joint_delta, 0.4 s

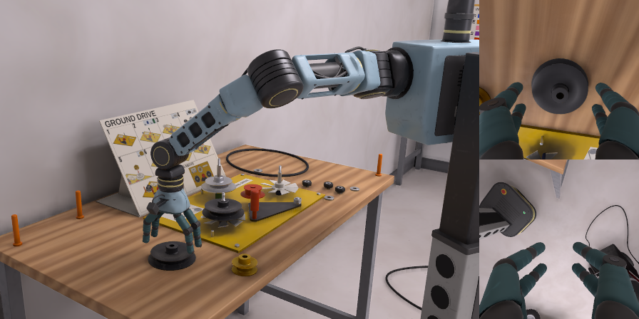R joints 92 92 -104 120 84 -80 70, 365 -389 166, 0 0 -100, 76 -65 0, 39, tips 19 -28 131, 19 28 131, -19 28 131, -19 -28 131. L joints 67 105 -111 76 -70 51 4, 202 675 51, 0 0 -100, 75 66 0, 106, tips 19 61 131, 19 -61 131, -19 -61 131, -19 61 131. Torso joints 780. Base. Camera -865 1004 608, 86 -41 -30, -42 -91 2

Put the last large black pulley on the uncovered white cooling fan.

Ri500500500m500500500r500499500 L489447444455553449473499t500500500i500500500m500500500r500500500
